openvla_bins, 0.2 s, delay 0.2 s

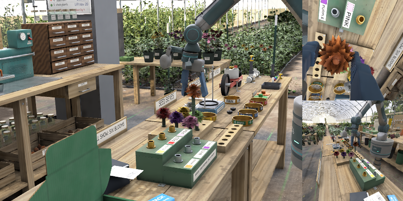R 145 -34 1686, -10 95 30, -90 -21 38, 76. Base. Camera 613, -3 -97 -23

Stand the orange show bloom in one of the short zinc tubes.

117 136 93 128 128 128 211 128 128 128
